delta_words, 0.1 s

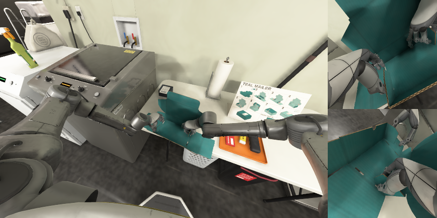R 192 702 428, 20 98 7, -90 16 41, 0, tips 17 42 134, 23 57 131, 4 52 125, -11 113 132. L -37 666 479, 15 98 10, -49 16 -86, 59, tips 12 -14 134, 25 -89 136, 6 -89 136, -11 -89 131. Base. Head 11 46. Camera 1466, 0 72 69, 100 0 0

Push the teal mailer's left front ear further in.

R down 4 tipaway 0t506528488i500491496m502494496r500500500 L right 23 down 3 away 8 tipaway 6 cw 3 close 1t501499500i500501500m500500500r500500500 B500500500
